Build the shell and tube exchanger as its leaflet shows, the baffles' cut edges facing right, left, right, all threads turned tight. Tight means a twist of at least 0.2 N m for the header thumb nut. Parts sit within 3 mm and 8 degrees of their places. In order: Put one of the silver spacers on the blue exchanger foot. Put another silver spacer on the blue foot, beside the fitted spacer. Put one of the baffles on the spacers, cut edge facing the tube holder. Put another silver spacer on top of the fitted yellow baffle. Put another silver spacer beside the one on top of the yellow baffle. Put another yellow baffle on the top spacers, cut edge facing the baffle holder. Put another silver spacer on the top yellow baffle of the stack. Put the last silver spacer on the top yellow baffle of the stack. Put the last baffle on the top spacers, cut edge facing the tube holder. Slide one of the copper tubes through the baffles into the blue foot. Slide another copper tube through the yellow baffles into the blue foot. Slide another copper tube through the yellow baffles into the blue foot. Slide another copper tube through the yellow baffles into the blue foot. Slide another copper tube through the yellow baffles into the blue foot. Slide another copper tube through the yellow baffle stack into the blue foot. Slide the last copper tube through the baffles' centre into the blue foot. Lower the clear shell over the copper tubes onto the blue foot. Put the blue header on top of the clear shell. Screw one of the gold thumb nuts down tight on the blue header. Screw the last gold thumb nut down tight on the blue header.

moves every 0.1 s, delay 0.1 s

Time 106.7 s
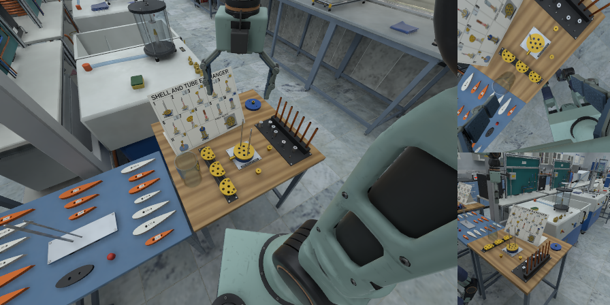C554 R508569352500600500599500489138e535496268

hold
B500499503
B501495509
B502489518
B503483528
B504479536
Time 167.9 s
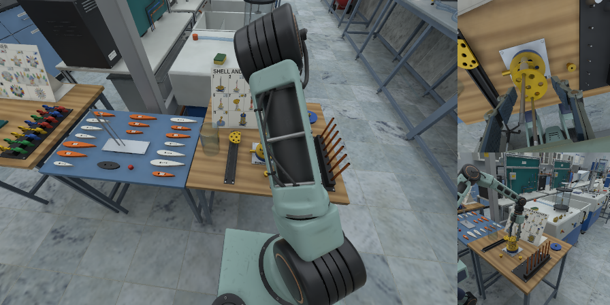C554 R549635377499597475600499494074e517527323

R501449500498478500500e502482483
R504448501498476500500e504484484
R511458503498473500500e505489490
R520475506498471499460
R531498509498471499460
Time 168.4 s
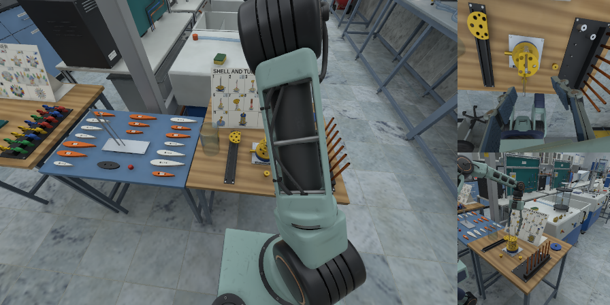C554 R553610378511596475592499539074e519519315

R537518511498473499460
R542531513498475499467
R543537513499476499500
R544540513499476498500
R544540513500476498500
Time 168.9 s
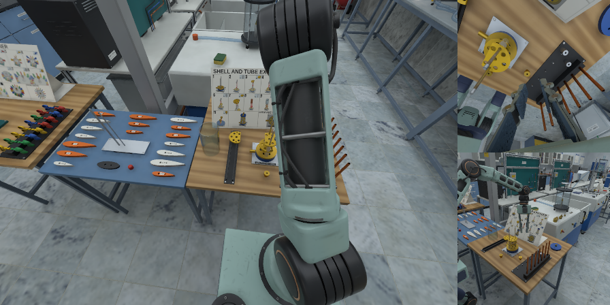C554 R574623385524595480563501578029e527526324

R544540514501475499500
R543539513501476499500e518516514
R540537512501478498500
R536532511501480498500
R527524508501484499500
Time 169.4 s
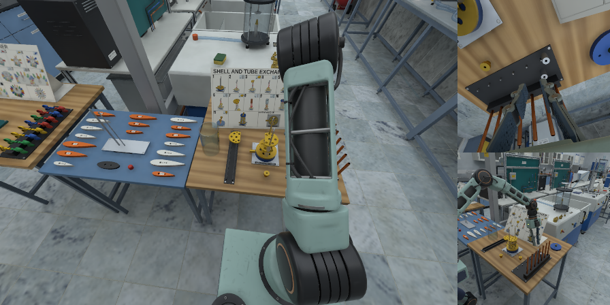C554 R597644392533594491523501597029e538535332

R518516506501490499500
R508508503501495499500
hold
hold
hold
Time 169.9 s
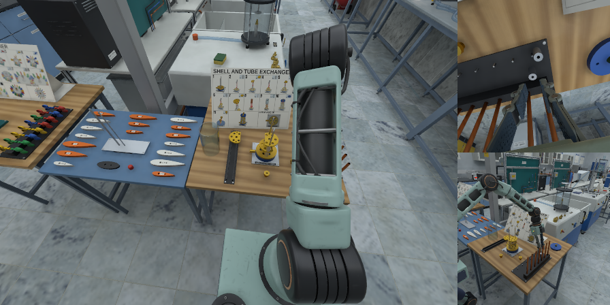C554 R604650394534594496510501600029e541537334

R500506501
R500513501
R500521500
R500524500
R500521500
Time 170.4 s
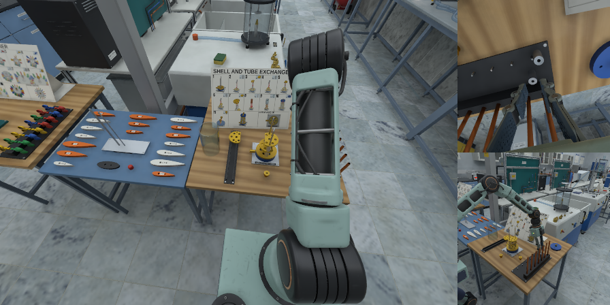C554 R604657394535594496510501600029e542541336

R500516500
R500509500
hold
hold
R500499499500500500480
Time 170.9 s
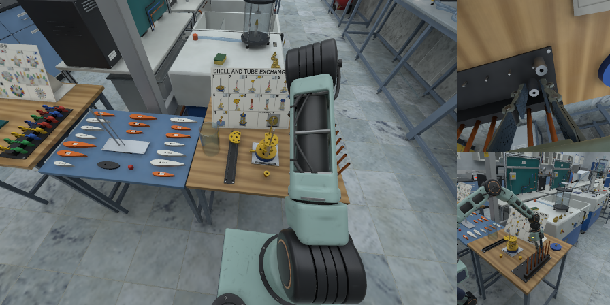C554 R604663394535594496510500600029e542544338

hold
R500500500
hold
hold
hold
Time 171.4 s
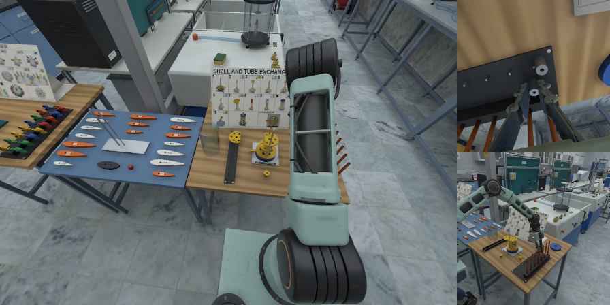C554 R604663394535594496510500600018e542544338

hold
hold
R500492500
R499482500
R494469498
R487462495e486474485
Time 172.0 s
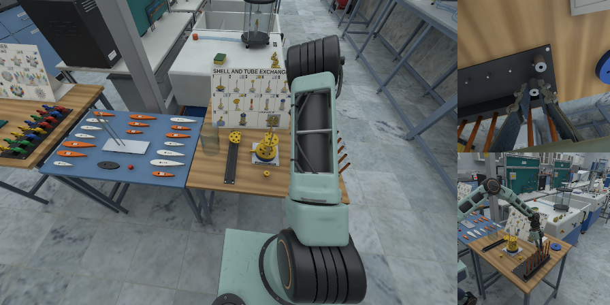C554 R604657394535594496510500600018e541539335

R474460489
R463463484
R457465482
R456465482
R457466483
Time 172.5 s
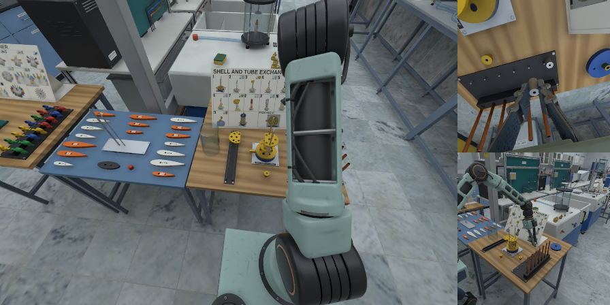C554 R586637386535594497509499600018e529521320

R457465482
R456465482e481479467
R456466482e484481467
R456466482e489482468
R458465482
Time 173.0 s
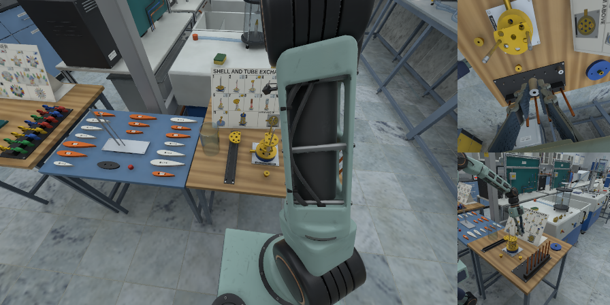C554 R562617376534594497509499600018e520508301

R462470484
R466477487
R477492492
R487506495
R495508498
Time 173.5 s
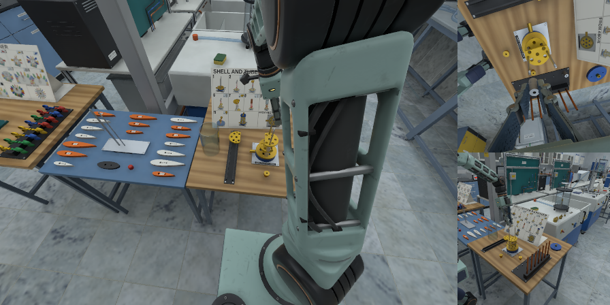C554 R545606369535594497510500600018e519504292

R499503500
hold
hold
hold
R500502500
R500504500
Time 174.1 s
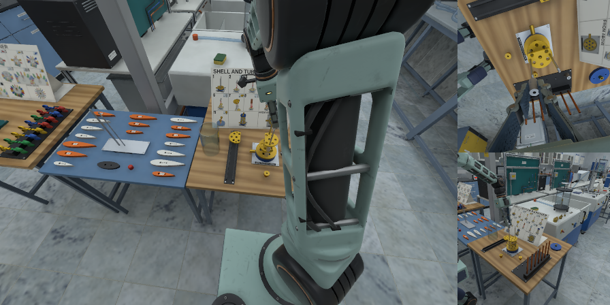C554 R544608369534594496510500600018e519504292

R500505500
R500505501
R500504501
R500504500
R500505499
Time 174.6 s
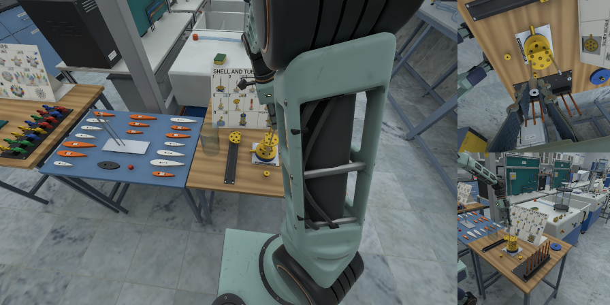C554 R544611369534594496510500599018e518505293

R500505500
hold
hold
hold
R500508500
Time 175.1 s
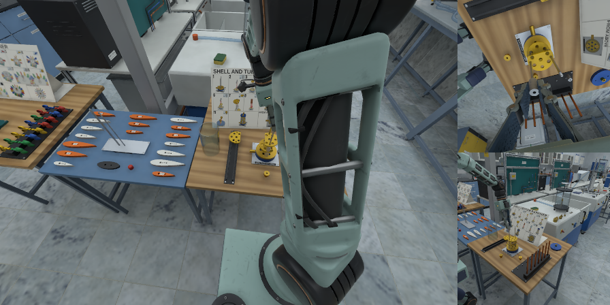C554 R544612369534594496510500599018e518505294

R500518500
R500529500
R500536500e489511515
R500535500e489512515
R500529500e492510513
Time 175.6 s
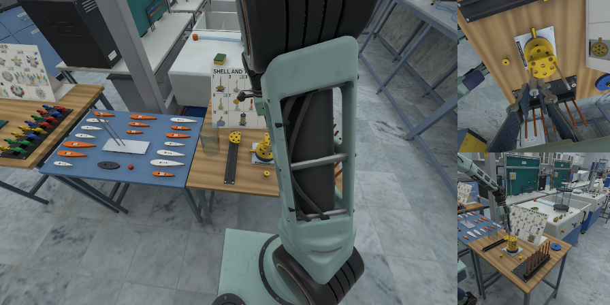C554 R544626369535594496510501599018e513510301

R500522499
R500515499500500500511
R500507500
hold
hold
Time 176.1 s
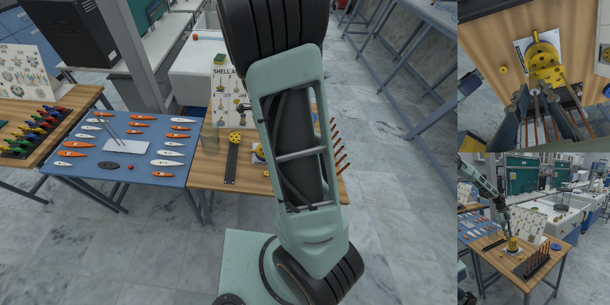C554 R545635369535594496510501599029e511513304

R500500500
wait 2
R500491500
R500481500500501500500
R500468500501505500500
R500458500500510500500
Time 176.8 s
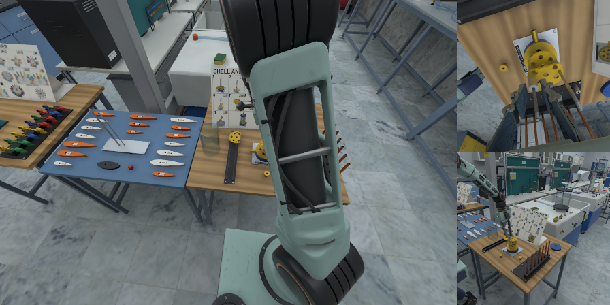C554 R544629369535594496512500599029e514510300

R502452501499515500500
R506453503499518500500
R516472510500519500500
R526495517500520500500e499517528
R533517523499520500500
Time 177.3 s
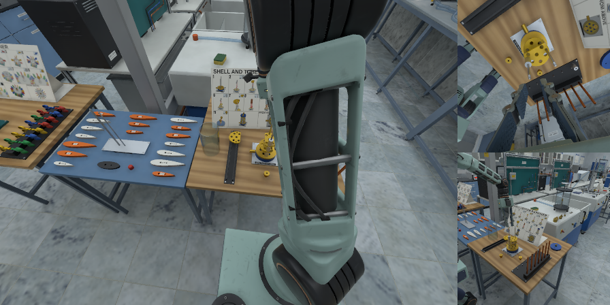C554 R549609372531594487541499591029e516511303

R537531525499518500500
R539536525500516500500
R539537524501516500500
R538538524501516499500
R537538525501516499500
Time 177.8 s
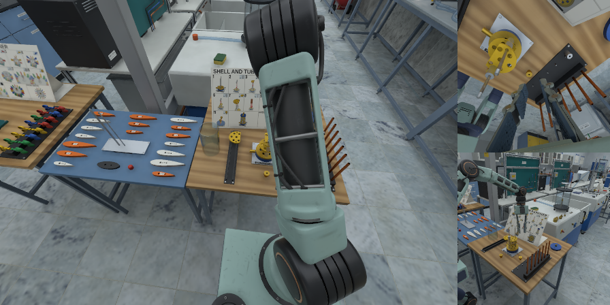C554 R569625385525594475569501572029e524531328

R538538525501516500500
R538537525501516500500
R535534523502515500500
R530530520502513500500
R523522515501510500500
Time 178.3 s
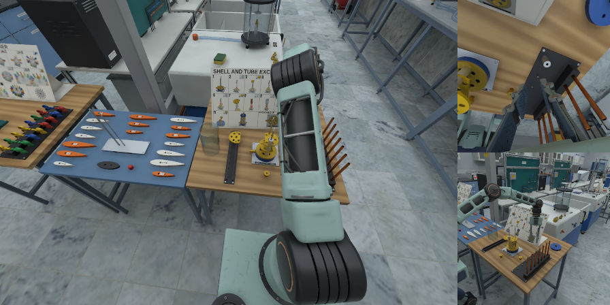C554 R589645398517594469587500549029e544559343

R516516511501506500500
R508508506501503500500
hold
hold
R500506500
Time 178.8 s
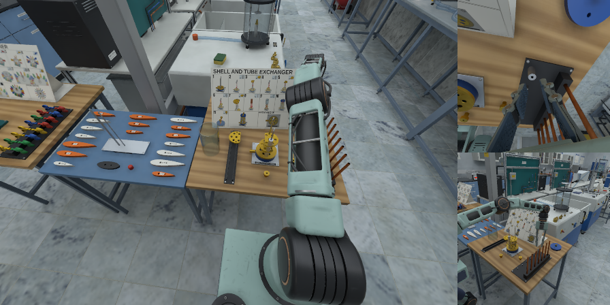C554 R594650402514594468591500541029e551568345

R500514500
R500521500
R500524500
R500521500
R500516500
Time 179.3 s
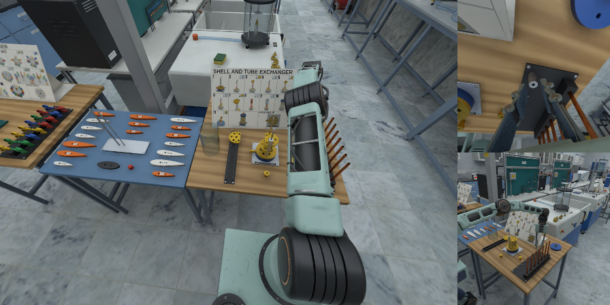C554 R594660402514594468591500541029e552573346

R500508501
hold
hold
R500500499500500500480
hold
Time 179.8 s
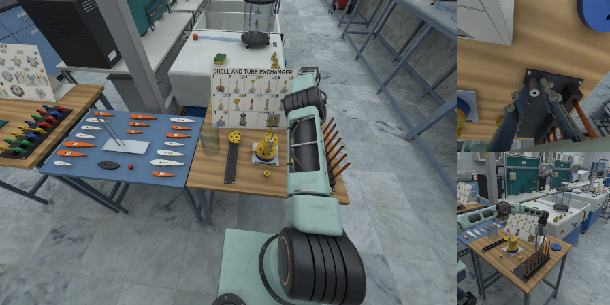C554 R594663403514594468591500541029e552574346

hold
hold
hold
hold
hold
hold
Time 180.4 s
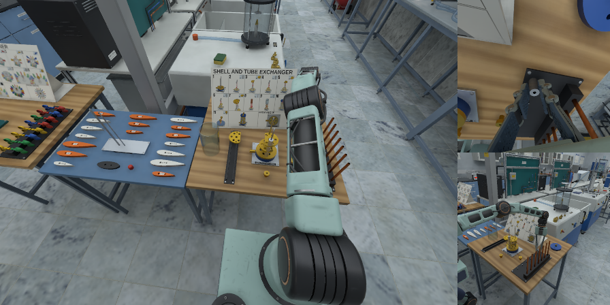C554 R594663402514594468591500541018e552574346

hold
hold
hold
hold
R500491500
R500480500500499500500
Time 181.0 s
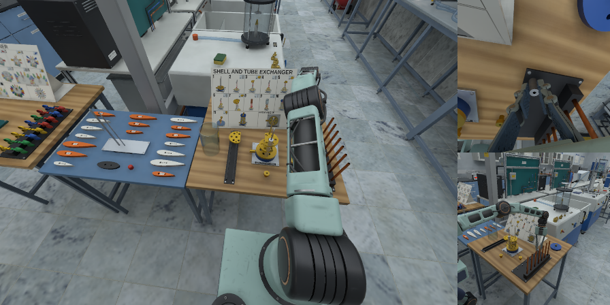C554 R594662402514594468591500541018e551573346

R497465499500492500500
R492456497500485500500e473459494
R480451493500481499500e461448488
R469453489500479499500
R460456486499478500500
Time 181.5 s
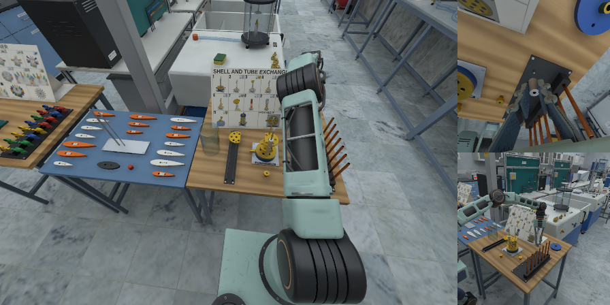C554 R588641400522594474579499561018e536548340

R456460484499478500500
R455461484499478500500
R455462484499478500500
R455462484499478500500
R455462484499479500500e479467460
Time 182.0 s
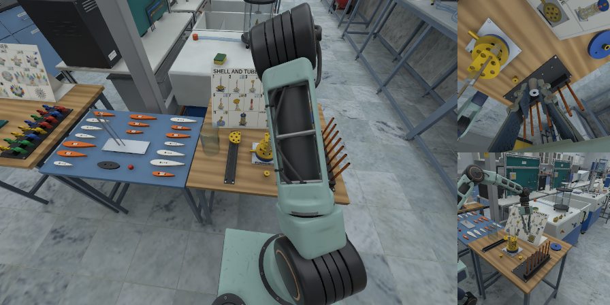C554 R565619391531594485546499589018e520522319

R459465485499481500500
R464472487499482500500
R476489491499485500500
R486504496499488500500
R493508499499493500500
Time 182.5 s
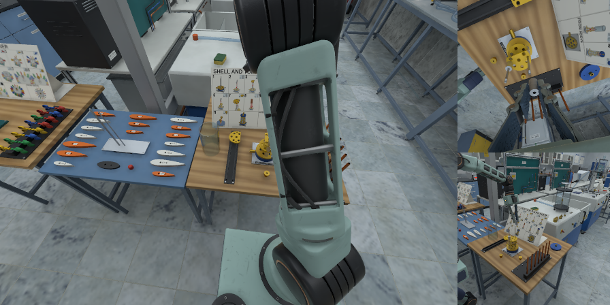C554 R547606384534594496514499599018e515512305

hold
hold
hold
R500501500
R500503500
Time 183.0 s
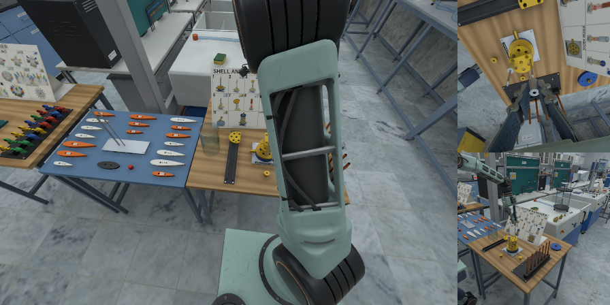C554 R546608384534594496510500599018e515512304

R500505501
R500505501
R500505500
R500504500
R500504500
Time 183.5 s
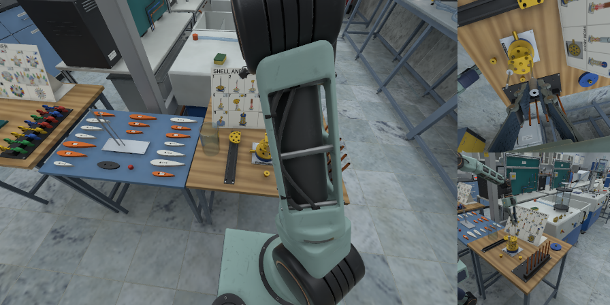C554 R546610384534594496510500599018e515513305

R500505500
R500504500
hold
hold
R500508500
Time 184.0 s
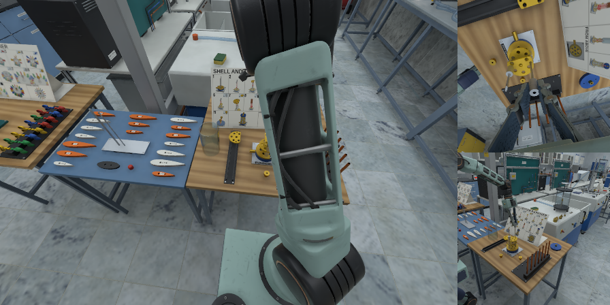C554 R546612384534594496510500599018e515513306

R500517500
R500529500
R500536500
R500536500
R500530500e493511511
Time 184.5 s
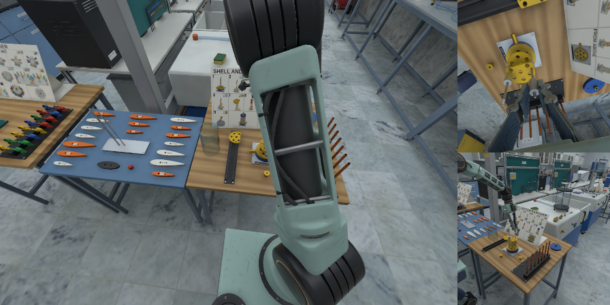C554 R546626384535594496510501599018e512518311

R500522500
R500514500500500500511
R500507500
R500502500
hold
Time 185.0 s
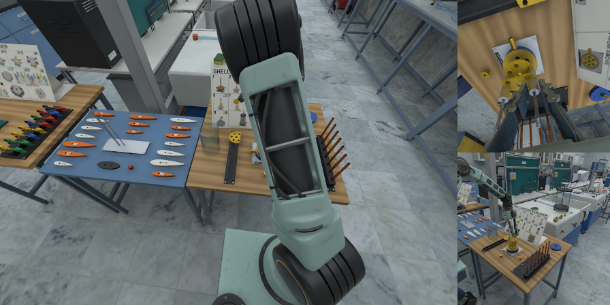C554 R546635384535594496510501599029e511521314

hold
hold
R500490500
R499480500501502501500
R493476503501513503500
R484480507501525505540
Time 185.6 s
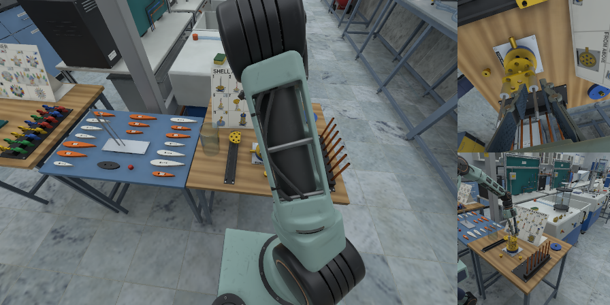C554 R545629384533594496514500599029e512519313

R473493512502530506540
R464504516503531507540
R460510518503531506535e489523518
R459512519504532506500
R462515517505531505500
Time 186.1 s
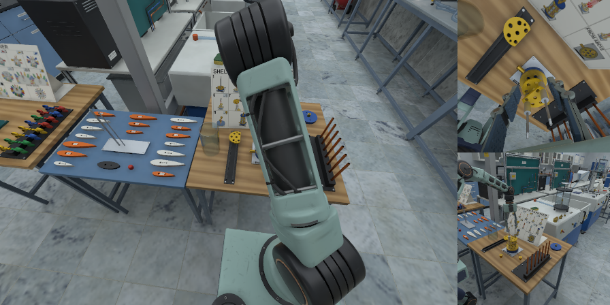C554 R528628392517598486566499575072e508529321

R467518514506531505500
R473523512507531504500
R478527511507531503500
R483532508507531502500
R488534506507530502500e485511500
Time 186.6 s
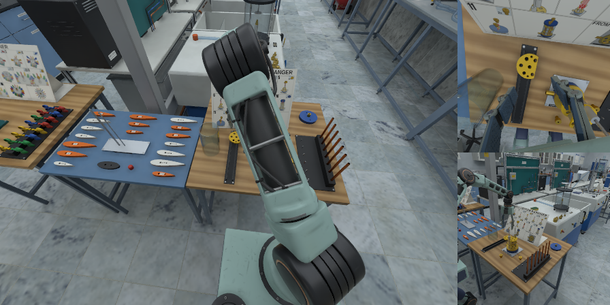C554 R512641399503600492597499524074e503537324

R493530503507525501500
R498523501505518500500
R500513500503509500500
hold
R499499500500500500500
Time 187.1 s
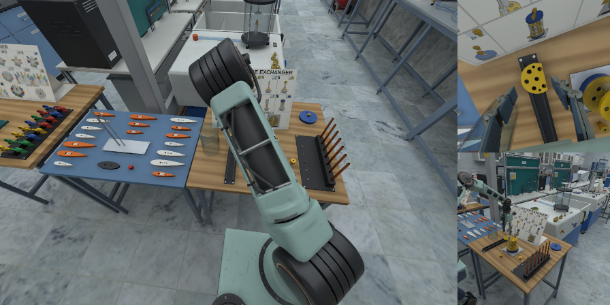C554 R509653400501600500599499490074e498540324

hold
hold
R500507501
R500514501
R500521500
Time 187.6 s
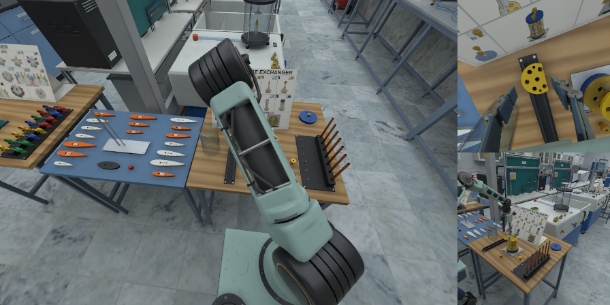C554 R509655400501600500599499490074e498542325

R500524499
R501521500
R500515500
R500508500
R500503500
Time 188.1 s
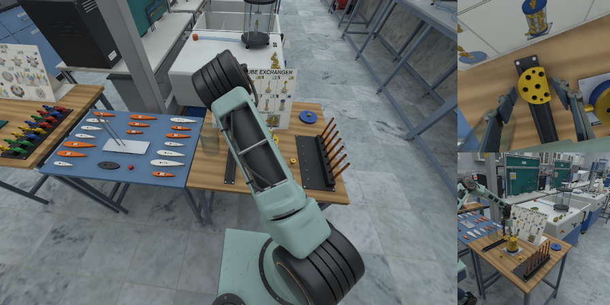C554 R509665400501600500599499490074e498547328

hold
R500500500500500500475
hold
hold
hold
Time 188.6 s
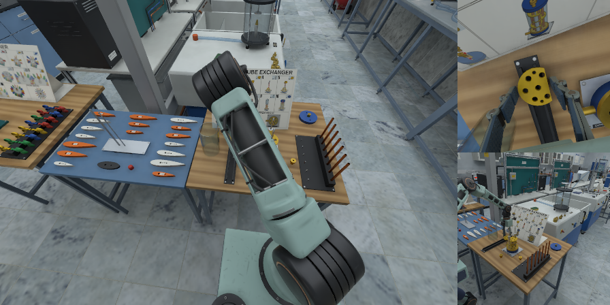C554 R509666400501600500599499490059e498547328

hold
hold
hold
hold
R500491500
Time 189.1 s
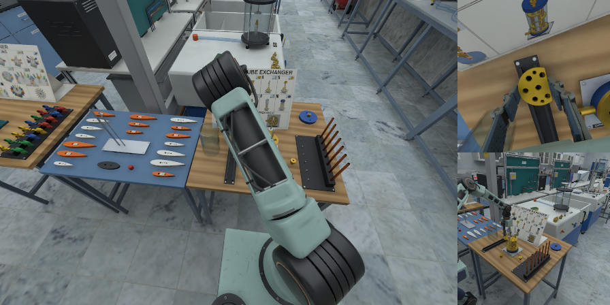C554 R509666400501600500599499490058e498547328

R500480500
R501466499
R503457498e501478486
R507448495e503474482
R510445492e507471481
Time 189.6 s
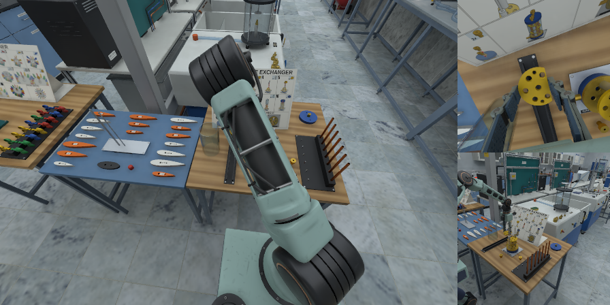C554 R511646399501600501599500490058e500536321

R516444489e510469480
R522446486e512470479
R527452481
R533457477
R539465473
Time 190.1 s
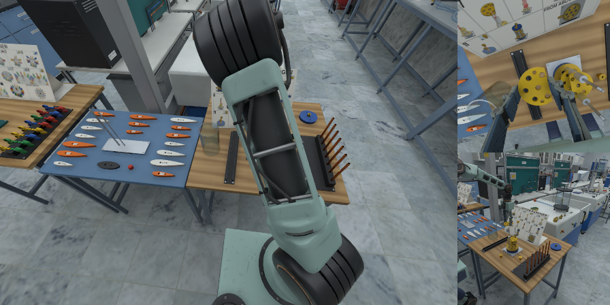C554 R524618390500600501599500490058e507518309

R542473471
R541482472
R537491475
R525503484
R511512493e499501502
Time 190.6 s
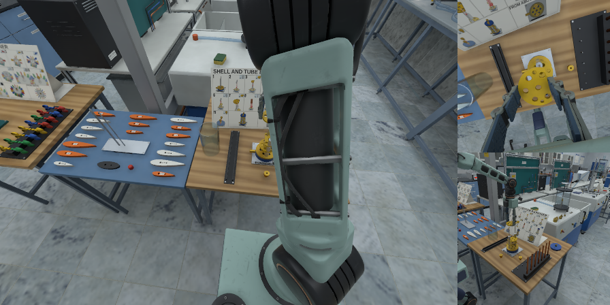C554 R543610377500600500599500490058e517508299

R503511498
hold
hold
hold
hold
R500502500
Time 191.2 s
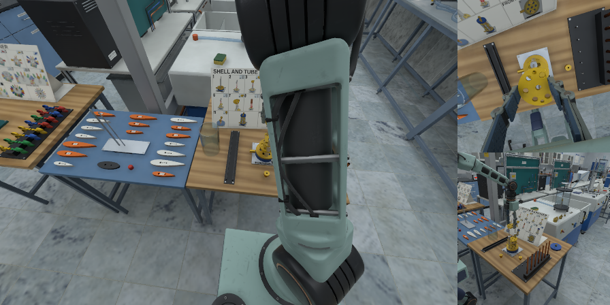C554 R544613376500600500599500490058e516509300

R500504501
R500505501
R500505500
R500505500
R500504500
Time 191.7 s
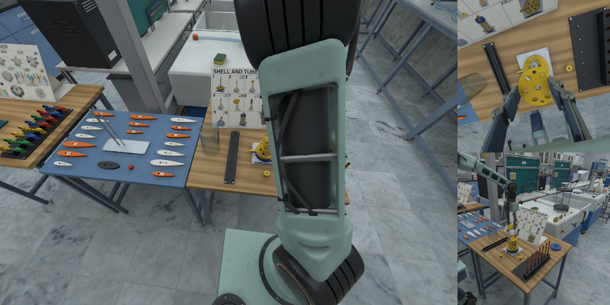C554 R544615377500600500599500490058e516510301

R500504500
R500505500
hold
hold
hold
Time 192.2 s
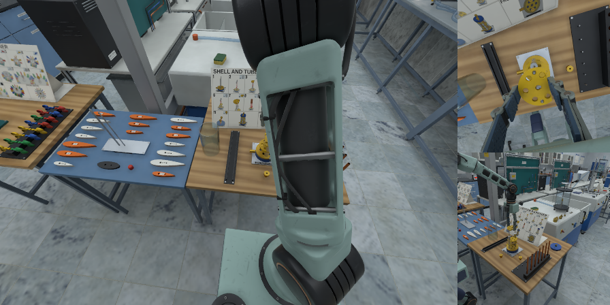C554 R544617377500600500599500490058e516510302

R500508500
R500518500
R500525500
R501527500
R501523500
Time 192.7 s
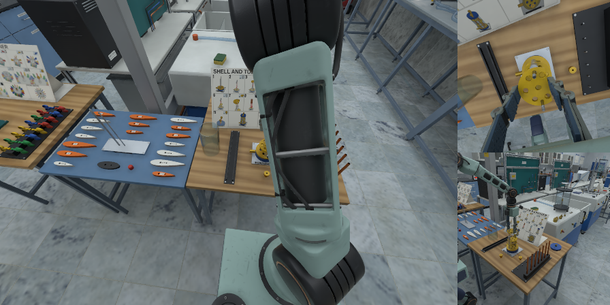C554 R544627377500600499599500490058e515513306

R501516500501500500516
R500507500
hold
R500500500
hold
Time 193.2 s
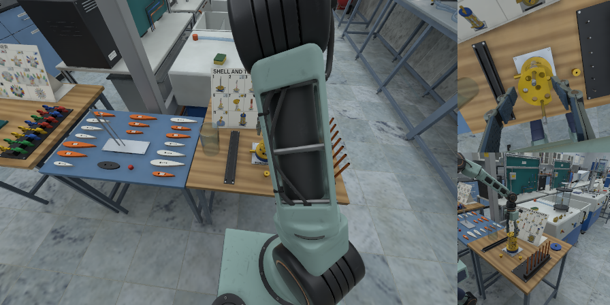C554 R545631377500600500599500490074e515514308

hold
hold
R500491500
R500480500e499495491
R502467498e501490486
R507457495e506486481
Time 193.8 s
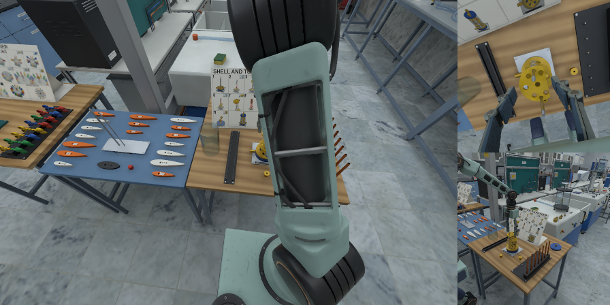C554 R545623376500600500599500490074e515512304

R519454489
R530458482499500500460
R541473476499500500460
R548488471499500500460
R551501469499500500460
